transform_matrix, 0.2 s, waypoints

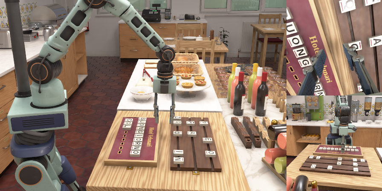R 501 -83 78, -1 0 -100, 95 -31 -1, 47. Base. Camera 131 -1329 629, 21 92 -33, 97 -22 -1
matrix: 0.305 0.952 -0.008 0.501 0.952 -0.305 0.000 -0.083 -0.003 -0.007 -1.000 0.078; gripper: 0.047
base: 0.000 0.000 0.000

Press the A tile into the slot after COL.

matrix: 0.306 0.952 -0.001 0.546 0.952 -0.306 -0.003 -0.105 -0.003 0.000 -1.000 0.077
